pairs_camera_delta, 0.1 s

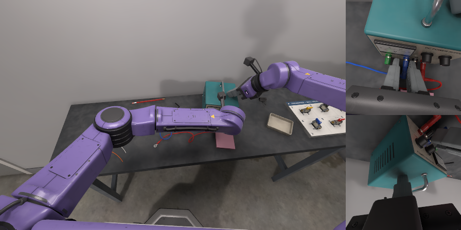R 250 -92 661, -42 15 90, -71 57 -42, 0. L 191 18 681, 8 0 100, 99 11 -8, 19. Base. Camera 1447, 0 -61 -79

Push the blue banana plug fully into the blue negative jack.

R: position x=+0 y=+5 z=+7 rotation rx=-0.8 ry=-0.2 rz=-0.1 | L: position x=+4 y=+0 z=+4 rotation rx=-0.1 ry=+0.2 rz=+0.1 grip=+4 | base forward=+0 left=+0 turn_left=+0.0
